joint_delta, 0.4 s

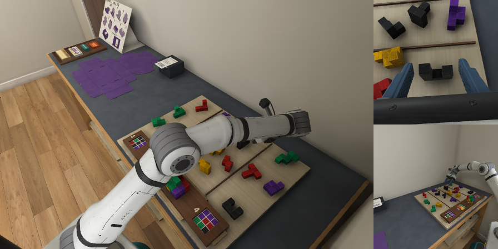R joints 29 43 65 43 88 -113, 678 -166 96, 17 69 -70, 97 -23 0, 66. Torso joints 289. Camera 89 -397 725, 54 49 -69, 62 -78 -6

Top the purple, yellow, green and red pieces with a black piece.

R499511517500478481500
